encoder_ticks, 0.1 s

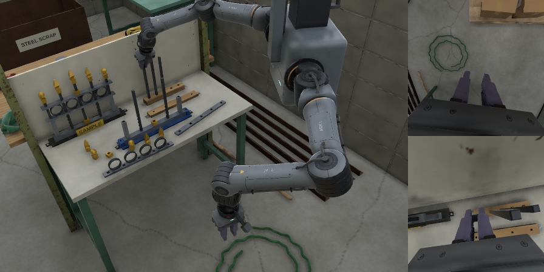R joints 94 40 -122 48 -59 -4 -20, 663 -562 242, 26 -40 -88, -84 -54 0, 14. L joints 82 87 -103 113 -70 -8 48, 331 474 175, 0 0 -100, 92 38 0, 26. Torso joints 470. Base. Camera 411 1201 1260, -2 -75 -66, -100 7 -5
3122,2500,656,2595,1371,1998,1823,14,2980,3036,874,3337,1246,1952,2589,26,470,0,0,2048

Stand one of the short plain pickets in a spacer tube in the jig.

3122,2500,656,2595,1371,1997,1823,0,2980,3036,874,3336,1246,1952,2589,26,470,0,0,2048
